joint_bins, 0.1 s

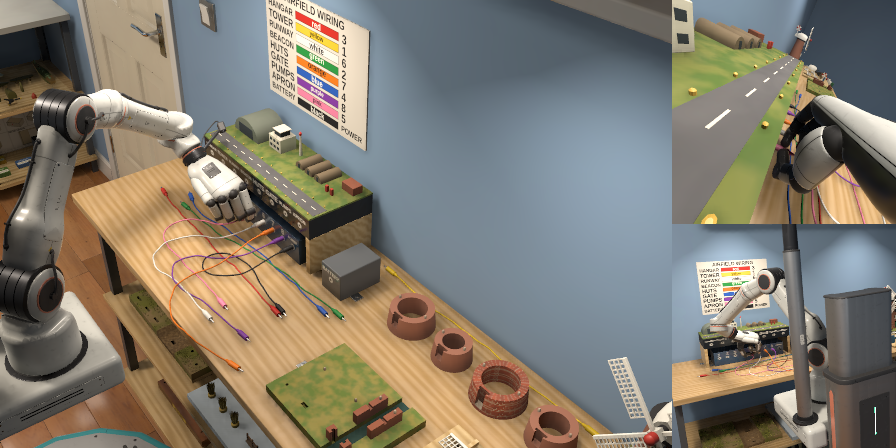R joints -31 31 94 -75 94 117, 633 156 36, 24 -20 -95, -1 -98 21, 0, tips 25 52 154, 26 77 157, 10 63 93, -14 60 82, -31 58 75. Torso joints 408. Base. Camera -134 -1266 1181, 48 65 -59, 80 -60 0

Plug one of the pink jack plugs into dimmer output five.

128 129 127 128 128 128 0 128 128 128 128 128 128 128 128 128 128 128 129 128 128 128 128 128 128 128
